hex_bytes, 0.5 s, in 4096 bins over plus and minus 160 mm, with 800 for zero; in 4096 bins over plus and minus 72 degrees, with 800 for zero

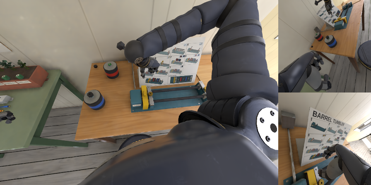R 45 392 368, 0 100 0, 67 0 74, 42, tips 15 18 124, 23 75 125, 6 75 125, -10 40 66, -22 39 60. L -507 367 68, 0 100 0, -57 0 -82, 21, tips 17 -22 106, 17 -73 107, 6 -43 74, -10 -40 66, -22 -39 59. Base. Camera 1408, 0 85 52, 100 0 0

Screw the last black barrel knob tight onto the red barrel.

800800800800800800909800800800800800800800800800800800800800800800800800800800800800C678008008008008008008008008008008008008008008007FE800603
